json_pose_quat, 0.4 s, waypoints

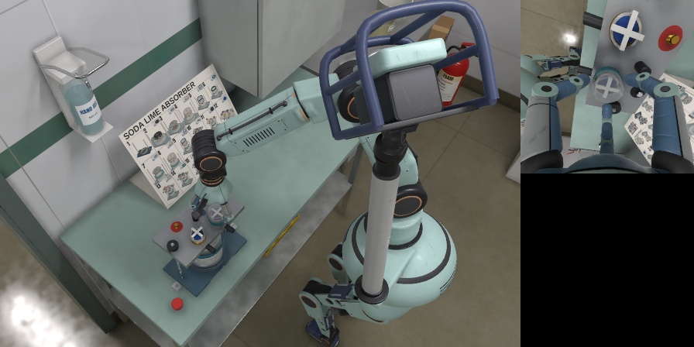R 322 335 249, 0 0 -100, 97 -23 0, 58, tips 0 -37 146, 32 19 147, -32 18 147. Base. Camera -167 767 1283, 37 -47 -80, -78 -62 0
{"arm": {"position": [0.322, 0.335, 0.249], "rotation": [0.003, 0.784, 0.620, 0.000], "gripper": 0.058, "thumb": [0.000, -0.037, 0.146], "index": [0.032, 0.019, 0.147], "middle": [-0.032, 0.018, 0.147]}, "base": [0.000, 0.000, 0.000]}

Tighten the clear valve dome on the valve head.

{"arm": {"position": [0.321, 0.336, 0.248], "rotation": [0.002, 0.440, 0.898, 0.001], "index": [0.033, 0.019, 0.147], "middle": [-0.033, 0.019, 0.146]}}
